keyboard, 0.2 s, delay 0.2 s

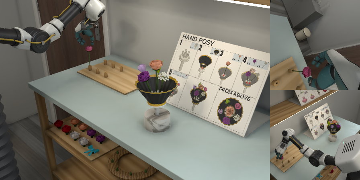R -262 542 1673, 16 93 34, -90 0 43, 39, tips 15 20 124, 24 73 126, 6 74 125, -10 40 66, -22 39 59. Base. Camera 702, -2 44 90, 100 5 0

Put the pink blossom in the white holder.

> f22 z6
